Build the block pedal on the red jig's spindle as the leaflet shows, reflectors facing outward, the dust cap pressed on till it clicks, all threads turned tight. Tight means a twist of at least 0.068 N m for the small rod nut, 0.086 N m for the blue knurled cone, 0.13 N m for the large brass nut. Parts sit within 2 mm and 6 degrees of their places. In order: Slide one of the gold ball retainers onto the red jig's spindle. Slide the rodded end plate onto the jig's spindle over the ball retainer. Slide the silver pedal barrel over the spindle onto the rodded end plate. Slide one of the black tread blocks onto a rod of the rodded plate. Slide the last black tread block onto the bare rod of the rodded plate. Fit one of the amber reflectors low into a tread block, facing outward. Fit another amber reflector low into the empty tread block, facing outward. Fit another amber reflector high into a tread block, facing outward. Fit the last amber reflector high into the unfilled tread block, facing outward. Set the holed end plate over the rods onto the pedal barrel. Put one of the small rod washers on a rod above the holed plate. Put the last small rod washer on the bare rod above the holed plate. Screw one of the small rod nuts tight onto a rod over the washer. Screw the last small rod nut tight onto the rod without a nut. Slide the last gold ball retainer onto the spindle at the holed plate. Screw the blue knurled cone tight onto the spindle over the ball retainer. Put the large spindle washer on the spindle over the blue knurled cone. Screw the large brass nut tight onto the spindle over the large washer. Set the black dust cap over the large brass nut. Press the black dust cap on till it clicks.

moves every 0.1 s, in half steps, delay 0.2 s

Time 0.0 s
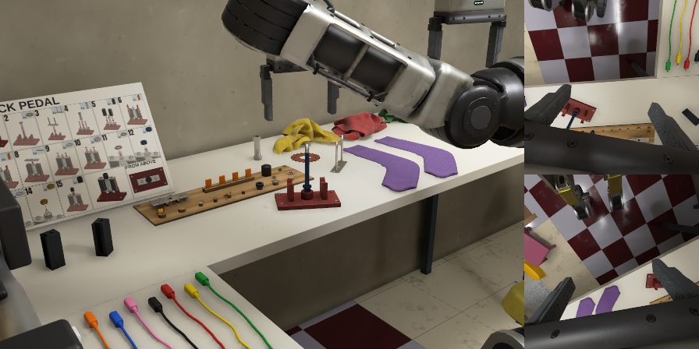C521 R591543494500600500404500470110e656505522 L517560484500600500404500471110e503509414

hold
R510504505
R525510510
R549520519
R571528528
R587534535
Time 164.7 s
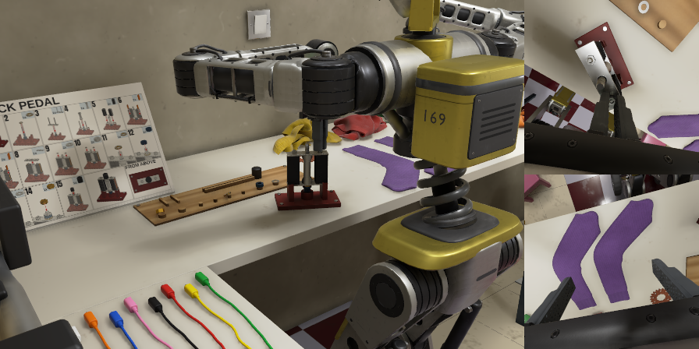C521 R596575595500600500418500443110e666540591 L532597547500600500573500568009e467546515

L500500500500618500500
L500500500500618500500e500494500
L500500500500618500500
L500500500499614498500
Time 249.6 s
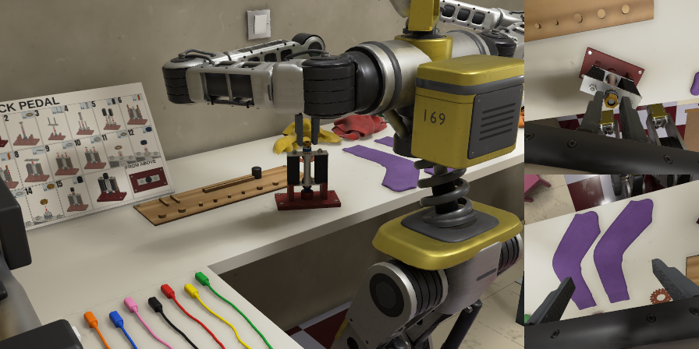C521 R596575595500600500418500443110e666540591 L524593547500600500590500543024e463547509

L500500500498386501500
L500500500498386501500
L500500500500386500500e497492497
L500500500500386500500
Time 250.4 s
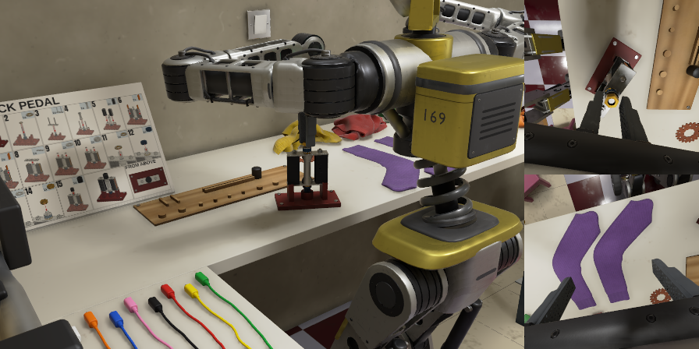C521 R596575595500600500418500442110e666539591 L524593547500600500443500582024e463546509

L500500500500386500500e501488502
L500500500500386500500
L500500500500386500500
L500500500500386500500
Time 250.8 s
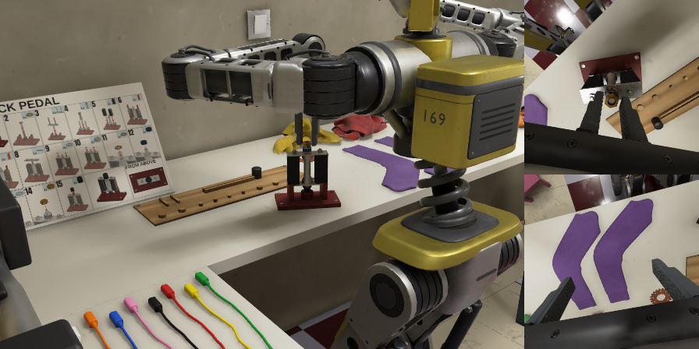C521 R596575595500600500418500443110e666540591 L524593547500600500400500509024e463545509

L500500500500386500500
L500500500500386500500
L500500500500388500500
L500500500500408500500
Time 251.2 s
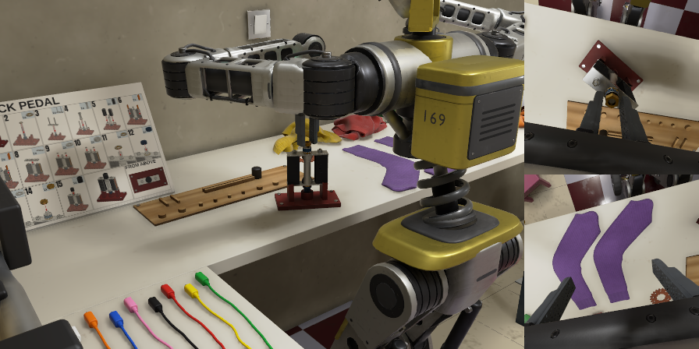C521 R596575595500600500418500443110e666540591 L524593547500600500429500430024e463544509

L500500500500440500476e497492497
L500500500500490500500
L501500502500538500500
L501500502499578498500
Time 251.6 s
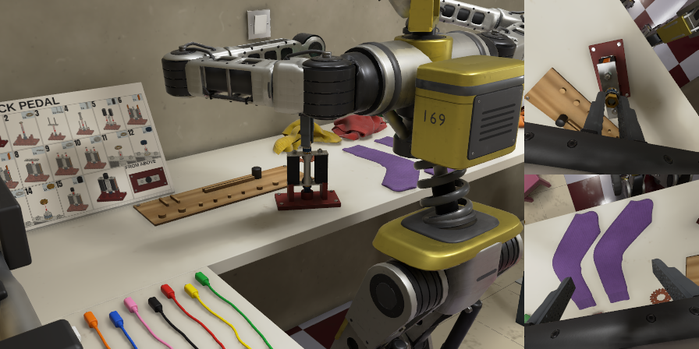C521 R596575595500600500418500443110e666540591 L524593547500600500465500406018e463543509

L501500502499604498500
L501500502500614500500
L501500502502614499500
L501500502502614499500e500496500
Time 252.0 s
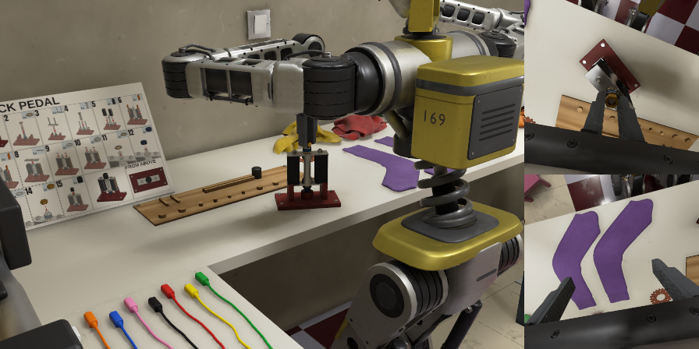C521 R596575595500600500418500443110e665540591 L524593547500600500412500452018e463545509

L501500502500616500500
L501500502500616500500
L501500502502614499500
L501500502501614497500
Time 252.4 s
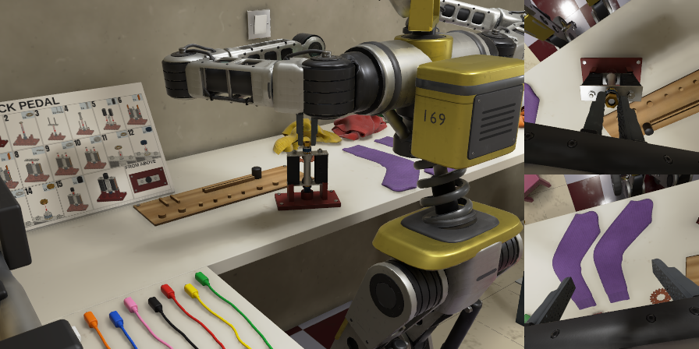C521 R596575595500600500418500443110e666540591 L524593547500600500407500536018e463545509

L501500502499614498500
L501500502500614500500
L501500502500616500500
L501500502500616500500e497498499
